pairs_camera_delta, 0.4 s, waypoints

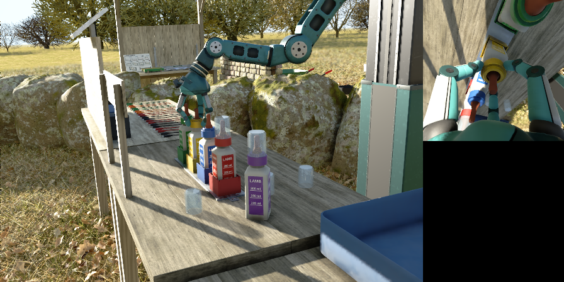R -47 -65 1321, 5 97 26, 96 -12 27, 41, tips 0 -29 152, 25 15 152, -24 14 152. Base. Camera 1250, -5 -96 -26

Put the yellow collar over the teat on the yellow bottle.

position x=+0 y=+2 z=+1 rotation rx=+0.6 ry=+0.5 rz=-1.1 grip=+5 thumb thumb_x=+0 thumb_y=-3 thumb_z=+0 index index_x=+1 index_y=+1 index_z=+0 middle middle_x=-1 middle_y=+1 middle_z=+0 | base forward=+0 left=+0 turn_left=+0.0
